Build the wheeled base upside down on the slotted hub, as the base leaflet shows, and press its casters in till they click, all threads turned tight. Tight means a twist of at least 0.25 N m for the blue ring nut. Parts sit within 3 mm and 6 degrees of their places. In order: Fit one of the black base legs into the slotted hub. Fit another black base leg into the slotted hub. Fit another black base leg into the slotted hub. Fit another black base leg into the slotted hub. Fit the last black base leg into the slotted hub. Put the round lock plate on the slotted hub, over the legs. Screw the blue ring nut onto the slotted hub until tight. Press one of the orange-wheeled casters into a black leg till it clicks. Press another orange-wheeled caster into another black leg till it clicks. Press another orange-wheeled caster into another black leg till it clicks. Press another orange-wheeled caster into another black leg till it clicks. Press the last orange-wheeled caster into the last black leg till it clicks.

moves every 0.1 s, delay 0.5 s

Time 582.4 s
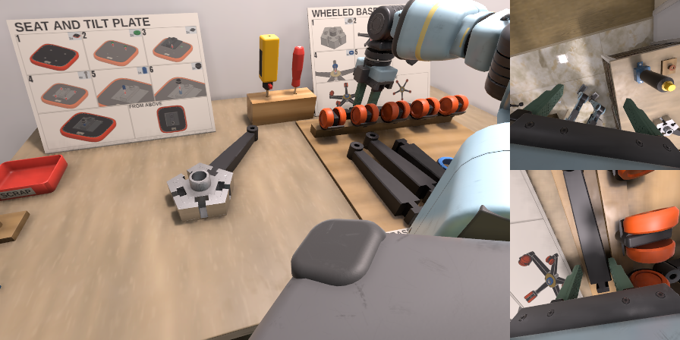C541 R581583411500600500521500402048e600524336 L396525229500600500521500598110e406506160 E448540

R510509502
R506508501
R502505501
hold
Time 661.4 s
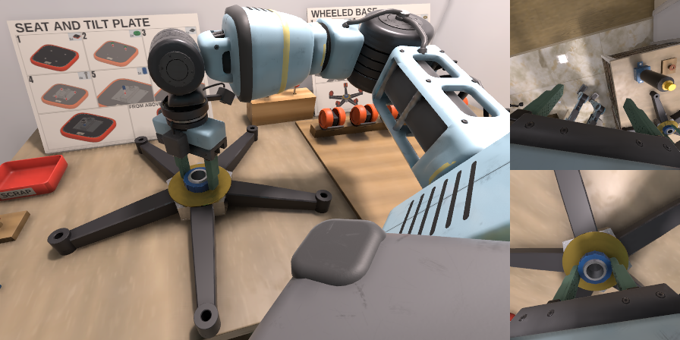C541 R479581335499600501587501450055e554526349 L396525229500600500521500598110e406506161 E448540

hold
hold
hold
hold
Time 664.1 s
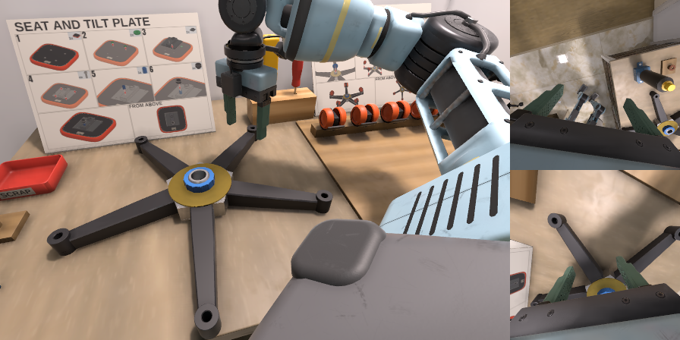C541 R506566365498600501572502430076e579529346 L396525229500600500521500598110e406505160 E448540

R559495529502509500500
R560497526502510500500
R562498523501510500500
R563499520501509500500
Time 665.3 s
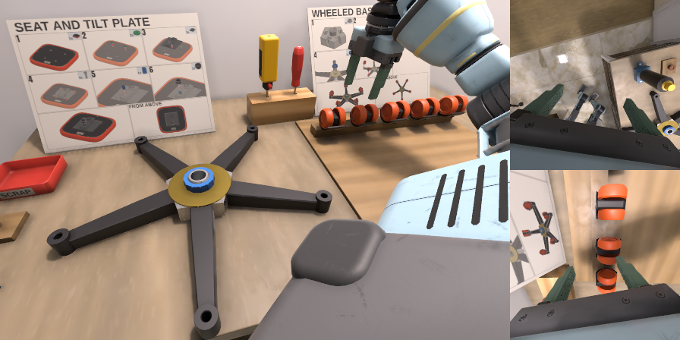C541 R573562397497600505541506409076e606543335 L396525229500600500521500598110e406505160 E448540

R559501501501508500500
R550504499501507500500e511498489
R540507499501505500500
R528508499501504499500
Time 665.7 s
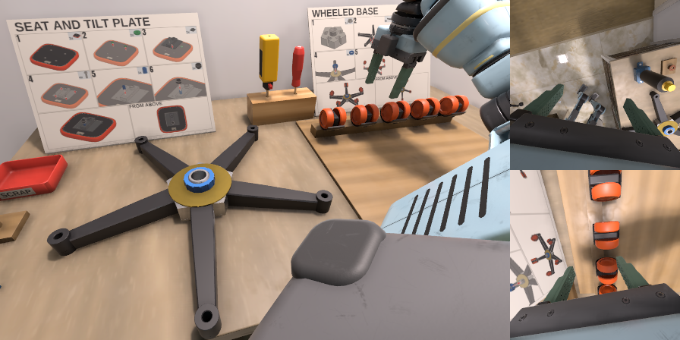C541 R591562399497600506533506406076e611543331 L396525229500600500521500598110e406505160 E448540

R518509499
R509506500500501500500
hold
hold
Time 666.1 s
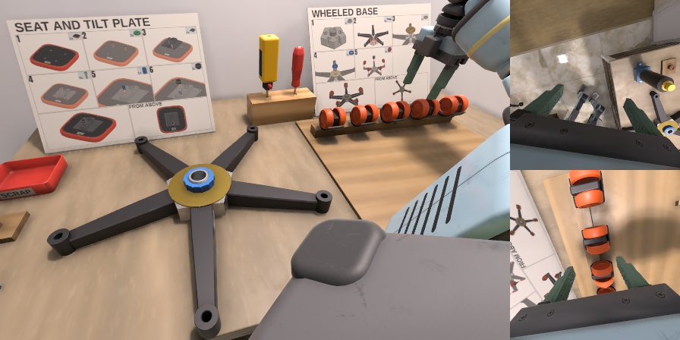C541 R613563399498600507523507403076e616543327 L396525229500600500521500598110e406506160 E448540

hold
R500508500500501499500
R501516501
R501523502500501499500
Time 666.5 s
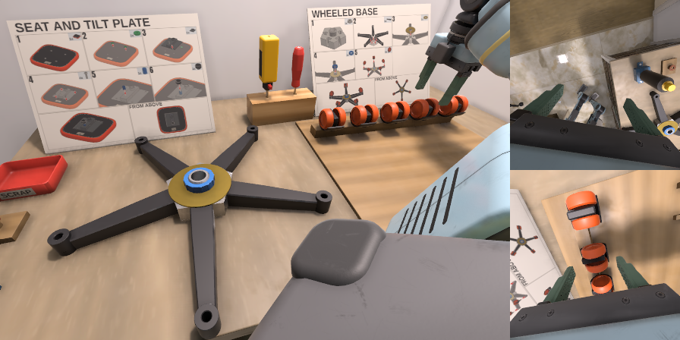C541 R618566399498600507521508403076e617543325 L396526229500600500521500598110e406506160 E448540

R500525502
R500522502
R500515501
R500508501
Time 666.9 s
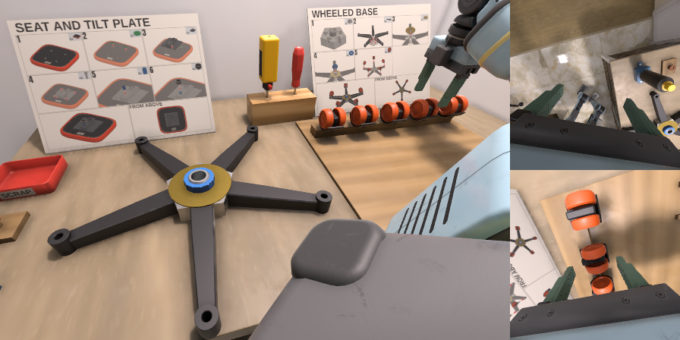C541 R618569399499600507520507402076e618544324 L396526229500600500521500598110e406506160 E448540

hold
hold
hold
R500500500500500500460
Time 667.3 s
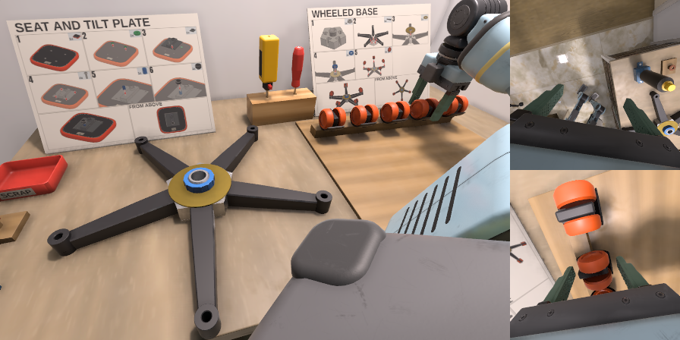C541 R618578400500600507520507402076e620546323 L396526229500600500521500598110e406506160 E448540

R500500500500500500460
R500500500500500500460
R500500500501500500460
R500500500500500500490
R500500500500500500490
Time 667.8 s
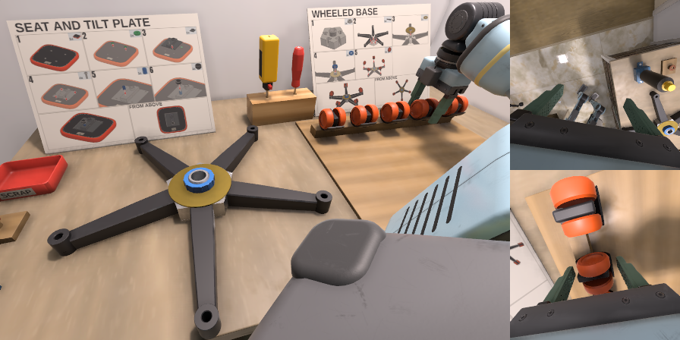C541 R618579400500600507520507402073e620546322 L396526229500600500521500598110e406506160 E448540

R499494500500500500490
R499484500
R498470498500498500500
R495457494500494500500e493490507 Le500501500
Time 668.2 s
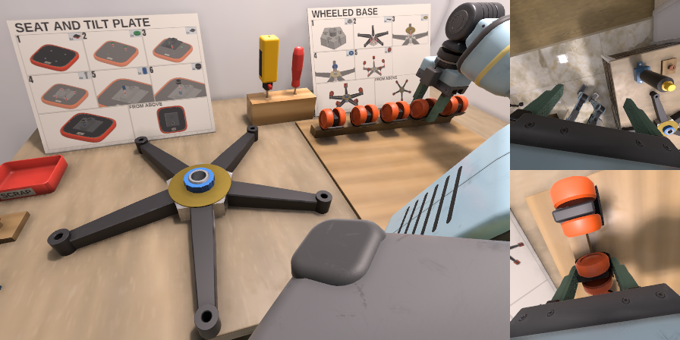C541 R618579400499600508520508402057e620546322 L396526229500600500521500598110e406506160 E448540

R491458487500490500500e498487502
R485468481499485500500e506485492
R482477478499481500500e512484484
R478482475500478500500e514485482
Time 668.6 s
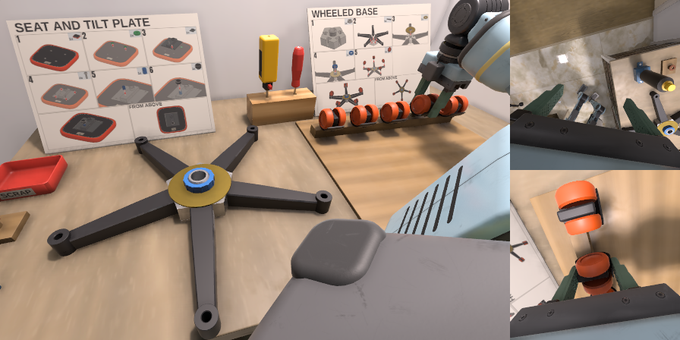C541 R618572399499600508521508403057e618545324 L396526229500600500521500598110e406506160 E448540

R470486471500474500500e513489482
R462490467499469500500e511492484
R457496466499467500500e508497489
R454502467499466500500e505502493
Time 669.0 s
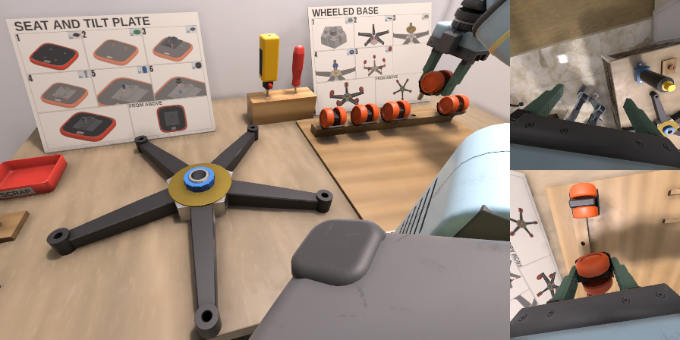C541 R612557392498600507541507409057e620538321 L396525229500600500521500598110e406505160 E448540

R451506468499466500500e501504499
R448507470499467500500
R446507470499467500500
R445508469499467500500
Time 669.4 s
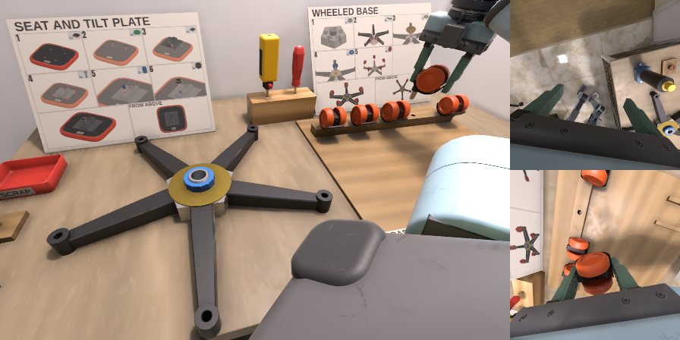C541 R597553379497600505575506434057e625535315 L396525229500600500521500598110e406505160 E448540

R443508469499467500500
R443507469499468500500e478508527
R444507468499468500500e472509531
R444506468500468500500
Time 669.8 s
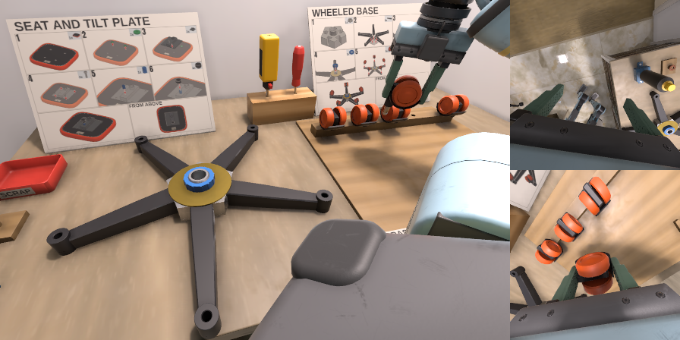C541 R576555366496600502597504478057e624537316 L396525229500600500521500598110e406505160 E448540

R445507466500469500500
R445507464500469500500
R447506462500470500500
R448506461500471500500
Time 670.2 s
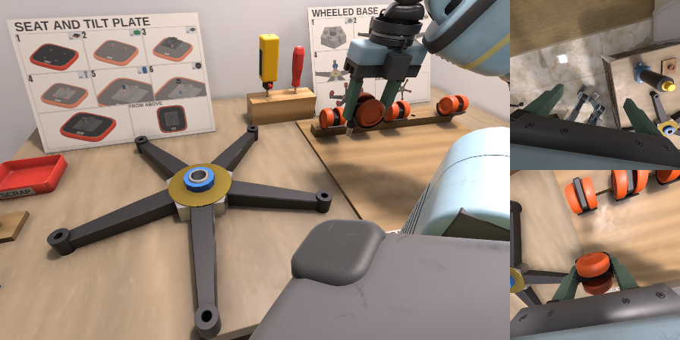C541 R552559352497600500597503525057e616540327 L396525229500600500521500598110e406505160 E448540

R450506458500471500500e448488523
R452506456500471500500e447482519 Le501499499
R455506454500472500500e442482515
R457505452500473500500e440478510
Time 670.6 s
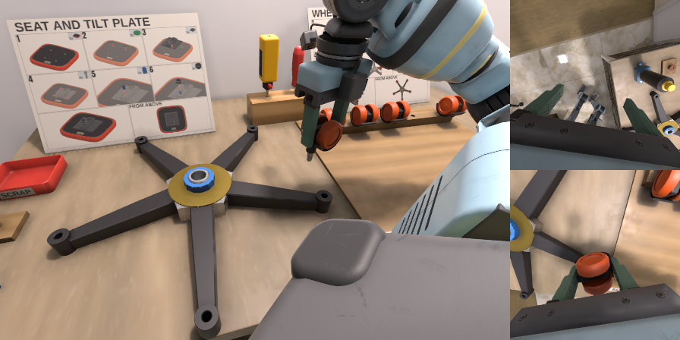C541 R529562337498600499576502565057e599539339 L396525229500600500521500598110e406505160 E448540

R460505450500473500500
R464505449500474500500
R467505449500476500500e436487496
R472505453500479501500e441493492
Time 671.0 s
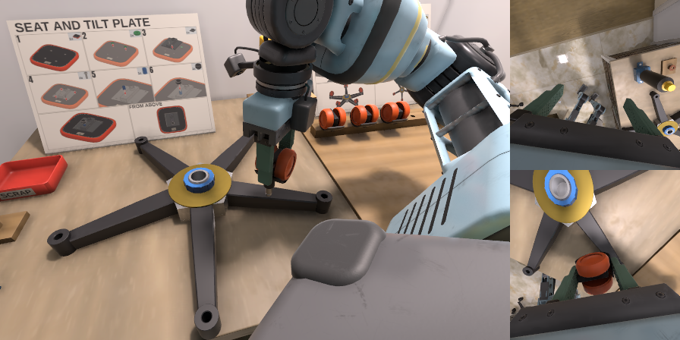C541 R508564319500600499542501591057e576533348 L396525229500600500521500598110e406505160 E448540

R478505459500483501500e450493489
R484505467500487501500e460495488
R489503478500491500500
R493503486500494500500
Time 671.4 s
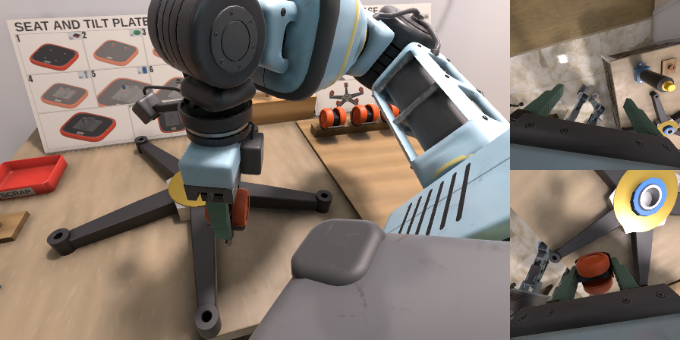C541 R493567297501600500505500600057e549525348 L396525229500600500521500598110e406505160 E448540

R496501494500497500500
hold
hold
hold
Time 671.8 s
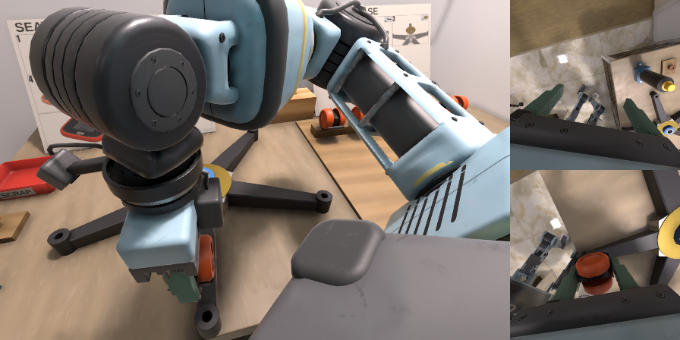C541 R486569283500600500484500599057e531523344 L396525229500600500521500598110e406505160 E448540

R502500500
R504501500
R505502501
R505503501
R505503501
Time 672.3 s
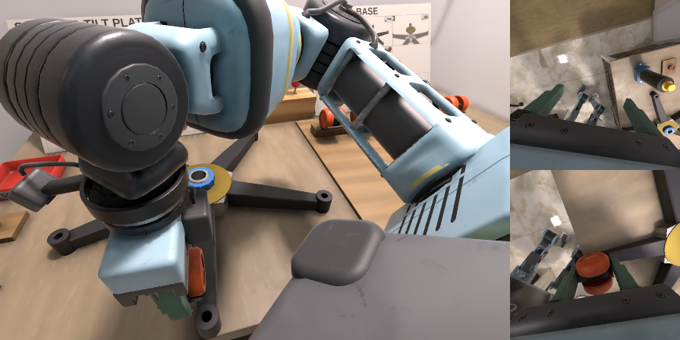C541 R484569281500600500481500598057e529522343 L396525229500600500521500598110e406505160 E448540

R505502501
R505502500
R505503500
R504503501
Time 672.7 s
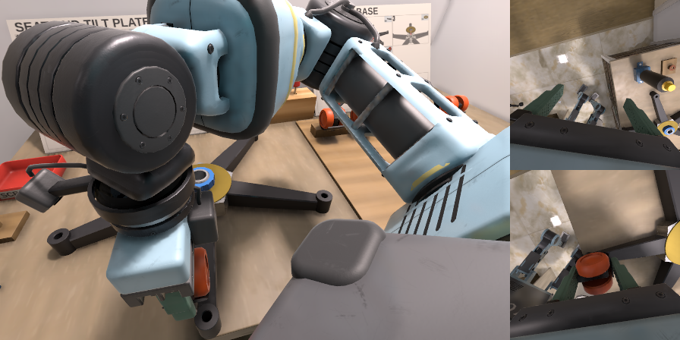C541 R486570281500600500481500598057e531523343 L396525229500600500521500598110e406505160 E448540

R503503501
R501504500
R500505500
R500505500e499507502
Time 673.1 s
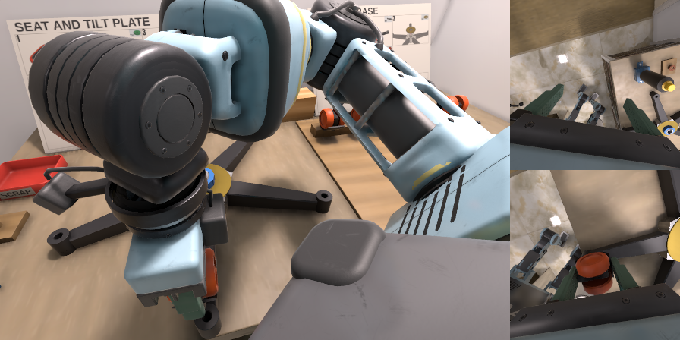C541 R488571282500600500481500598057e532523344 L396525229500600500521500598110e406505160 E448540

R500505500
R500505500
R500506500
R499506500
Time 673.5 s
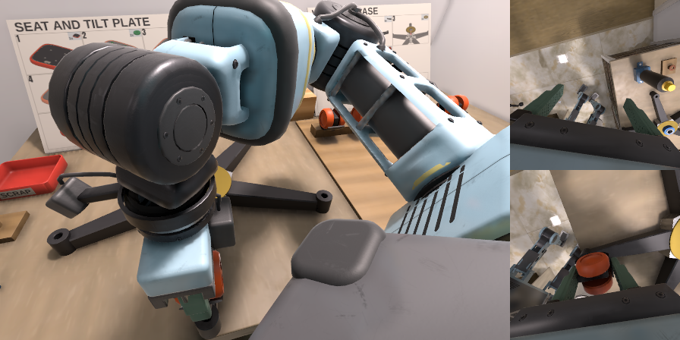C541 R489573282500600500481500598057e533524344 L396525229500600500521500598110e406505160 E448540

R499505500
R499504500
R499504500
R499504500
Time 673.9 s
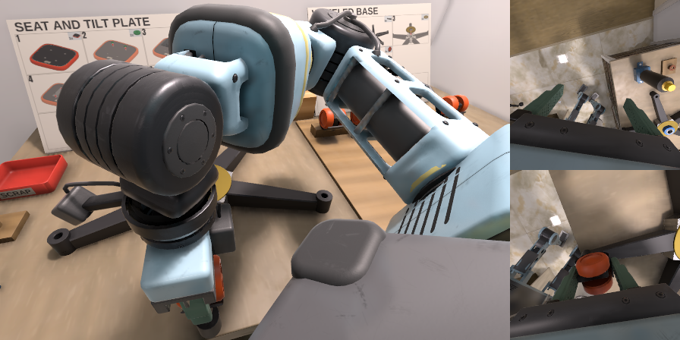C541 R489575282500600500481500598057e532526345 L396525229500600500521500598110e406505160 E448540

R500505500
R500508500
R500510500
R500512500
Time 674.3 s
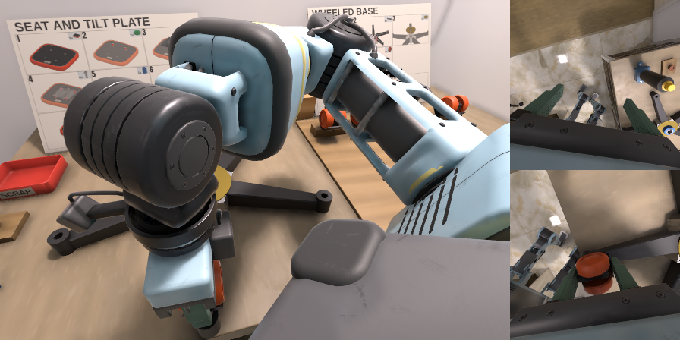C541 R489577282500600500481500598057e532527345 L396525229500600500521500598110e406505160 E448540

R500515500
R500516500
R499500501500500500500
hold
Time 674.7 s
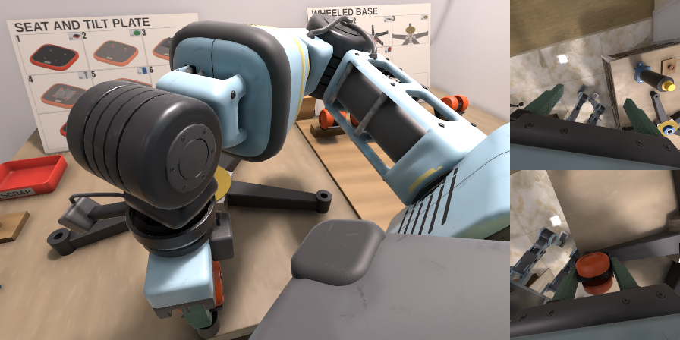C541 R489578282500600499481501598057e532527345 L396525229500600500521500598110e406505160 E448540

hold
R501501500
hold
hold
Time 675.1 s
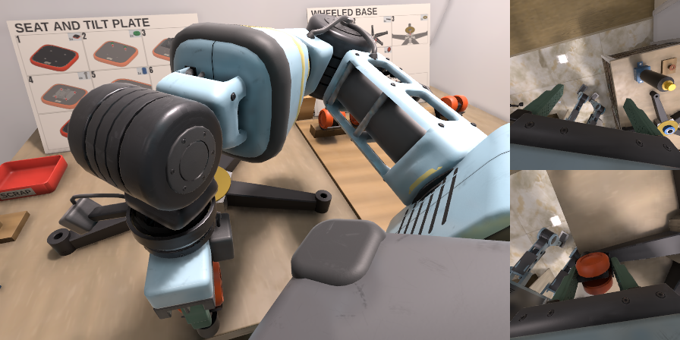C541 R489578282500600500481500598057e532527345 L396525229500600500521500598110e406505160 E448540

R500498500
R500496500
hold
hold
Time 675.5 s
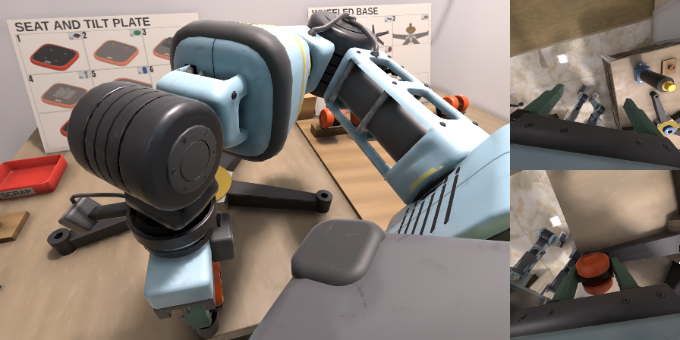C541 R489578282500600500481500598057e532526345 L396525229500600500521500598110e406505160 E448540

hold
hold
hold
R500499500501500500519
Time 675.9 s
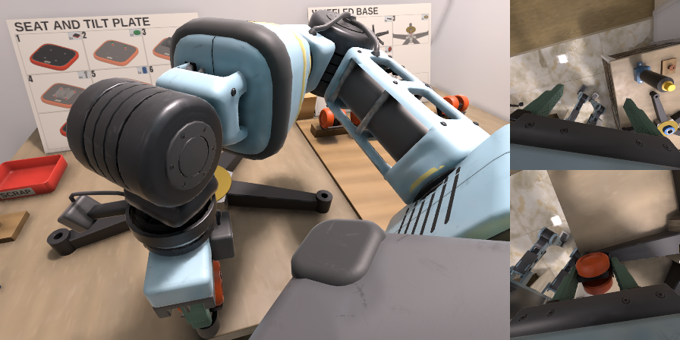C541 R489577282500600499481502598057e533526345 L396525229500600500521500598110e406505160 E448540

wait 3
R501494500
R501484500e500494498
R501471504e506488499
R503461512e517477498
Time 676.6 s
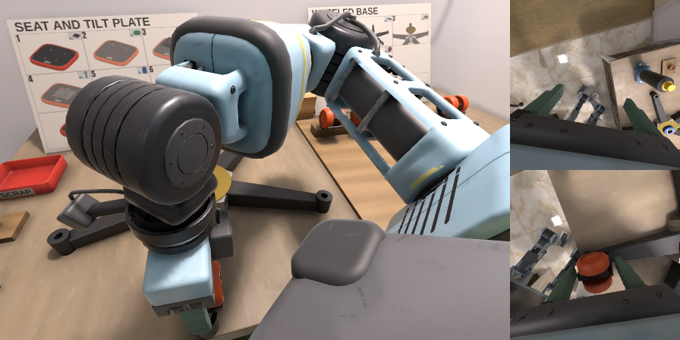C541 R489577282500600499481501598076e533526345 L396525229500600500521500598110e406505160 E448540

R508464528501500500500e534478502
R515478546501499500500e550497509
R520492558501499500500e556514511
R523499562e558517507
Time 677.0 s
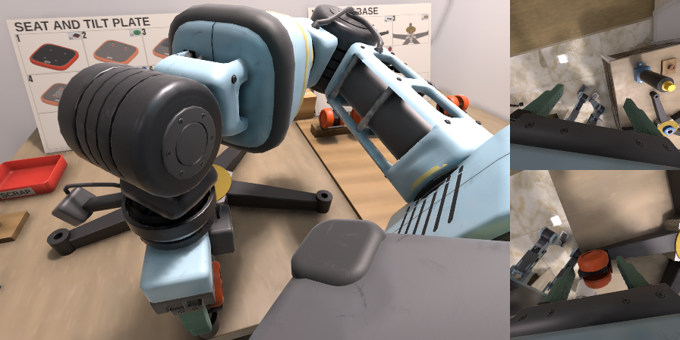C541 R489572282500600499481501598076e534523344 L396525229500600500521500598110e406505160 E448540

R524501561502500500500e557514502
R526501560502499501500
R528501559
R531502558502499500500
